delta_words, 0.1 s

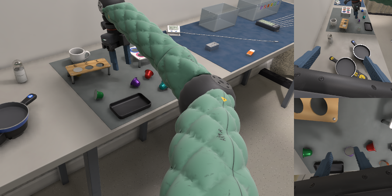R -65 480 825, 17 97 -15, 66 0 76, 54. L -581 286 553, 65 54 54, 56 14 -82, 110. Camera 560, 3 61 79, 100 -6 0

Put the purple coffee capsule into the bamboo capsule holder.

R right 21 down 9 near 3 tipnear 4 ccw 3 tipright 5 L right 0
